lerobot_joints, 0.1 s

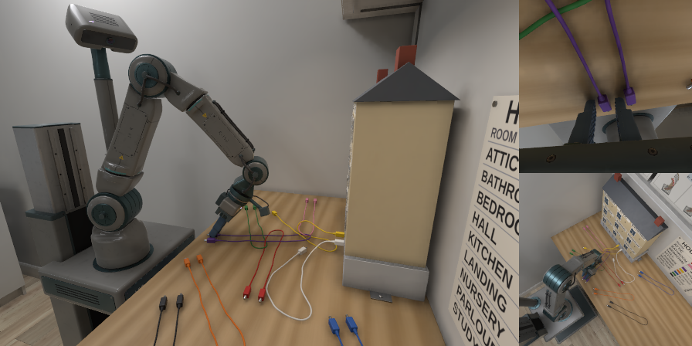R joints -18 19 1 122 1 73 -166, 326 94 899, -53 -16 -83, 11 -99 13, 23. Torso joints 435. Base. Camera 680 -521 1268, -31 91 -26, 95 32 -2
{"j1.pos": -17.7, "j2.pos": 18.5, "j3.pos": 1.2, "j4.pos": 122.5, "j5.pos": 0.7, "j6.pos": 72.8, "j7.pos": -165.5, "grip.pos": 21, "t1.pos": 434.6, "forward.pos": 0.0, "left.pos": 0.0, "turn_left.pos": 0.0}

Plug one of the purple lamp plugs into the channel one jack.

{"j1.pos": -17.8, "j2.pos": 18.6, "j3.pos": 1.2, "j4.pos": 122.4, "j5.pos": 0.7, "j6.pos": 72.8, "j7.pos": -165.5, "grip.pos": 1, "t1.pos": 434.6, "forward.pos": 0.0, "left.pos": 0.0, "turn_left.pos": 0.0}
